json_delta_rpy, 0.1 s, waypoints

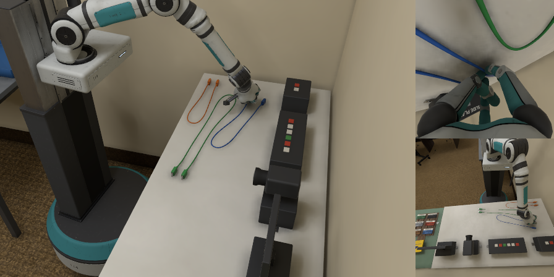R 630 385 18, 5 58 -81, 6 81 59, 40, tips 0 28 100, 10 0 147, 21 28 147, -12 17 146, -6 -1 147. Base. Camera 978 -991 1012, -28 70 -66, 93 37 0

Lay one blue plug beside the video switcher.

{"arm": {"position": {"x": 0.7, "y": -0.2, "z": 0.4}, "thumb": {"thumb_x": 0.0, "thumb_y": -0.5, "thumb_z": -0.2}, "index": {"index_x": -20.7, "index_y": -3.0, "index_z": -12.8}, "middle": {"middle_x": 0.0, "middle_y": 0.3, "middle_z": -0.6}, "ring": {"ring_x": 0.2, "ring_y": -0.2, "ring_z": -0.1}, "little": {"little_x": 7.2, "little_y": 1.0, "little_z": -5.8}}, "base": {"forward": -0.5, "left": 0.7, "turn_left": 0.0}}
